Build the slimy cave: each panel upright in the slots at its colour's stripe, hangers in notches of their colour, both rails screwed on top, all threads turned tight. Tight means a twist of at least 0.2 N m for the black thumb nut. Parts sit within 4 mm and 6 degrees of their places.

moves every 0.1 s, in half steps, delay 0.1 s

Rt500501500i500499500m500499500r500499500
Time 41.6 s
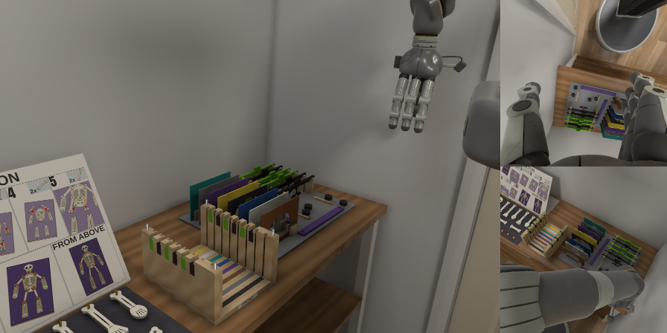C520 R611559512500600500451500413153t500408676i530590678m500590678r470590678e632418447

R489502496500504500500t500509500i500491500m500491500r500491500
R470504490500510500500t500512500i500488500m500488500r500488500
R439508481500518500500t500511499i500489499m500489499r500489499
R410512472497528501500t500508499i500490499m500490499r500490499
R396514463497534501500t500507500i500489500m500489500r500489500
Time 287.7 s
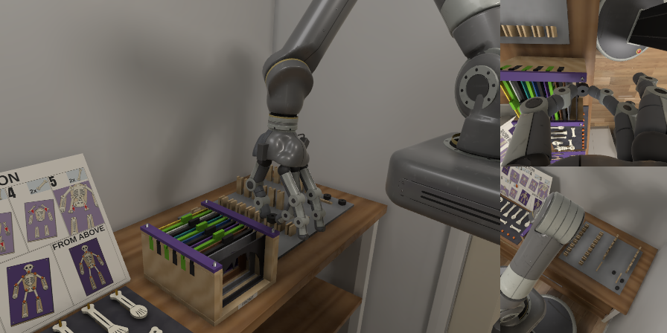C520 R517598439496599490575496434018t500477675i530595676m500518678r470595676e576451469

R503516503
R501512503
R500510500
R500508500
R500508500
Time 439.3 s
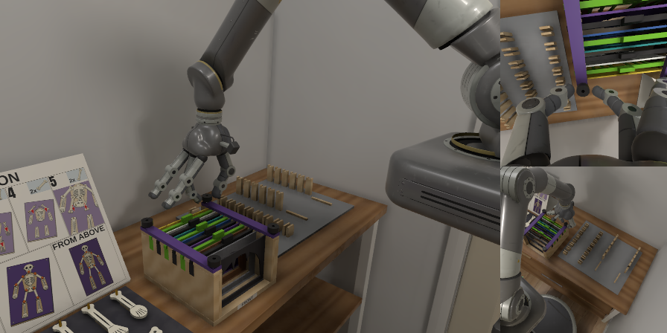C520 R478603474498600498437497422032t500471676i530623659m500526678r470625657e537461440

R502500501500394500500e515502537
R502500501500392500500
R500500500500392500500
R500500500498398499500e511506529
R500500500498416499500
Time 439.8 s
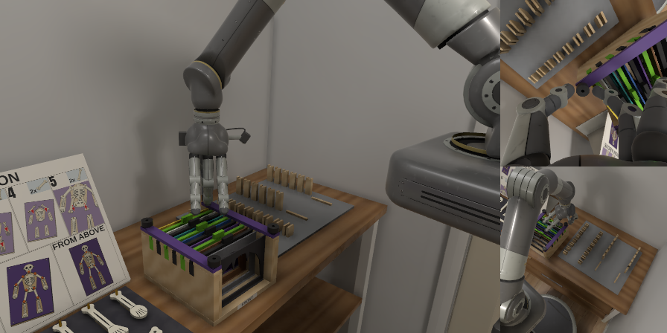C520 R478602474501600497534497406032t500471676i530623659m500526678r470625657e541462450

R500500500500440500500
R502500501500468500500e509502516
hold
hold
hold
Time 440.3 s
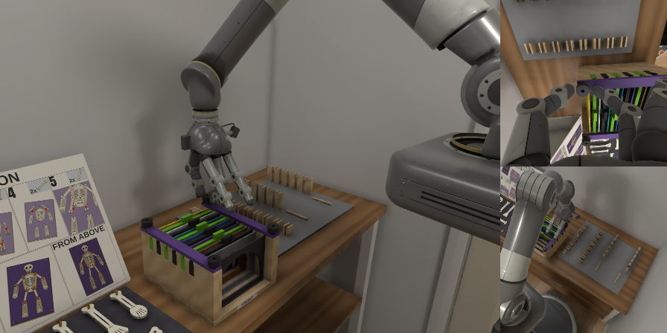C520 R479603474502600497567496426032t500471676i530623659m500526678r470625657e542463453

R498498499t500505500i500502498m500496500
R498498499502504501500m500495500
Rt500505500
R501500498500504500500t500505500m500495500
R502500501500508500500t500501500m500495500
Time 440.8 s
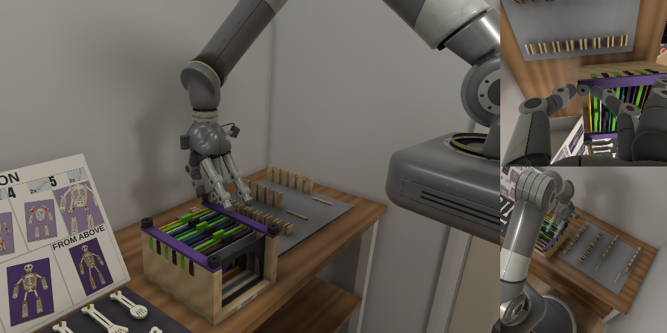C520 R478602474502600498565497424024t500475676i530622659m500522678r470625657e542462453

R502500501500510500500t500504498i500502498m500495498r500498501
R500500500500514500500t500508497i500498502m500489496r500494505
R500500500500524500500t500511496i500494505m500486494r500493506
R500500500500540500500i500491507r500492506
R500498500500558500500t500512496i500491506m500484494r500492506
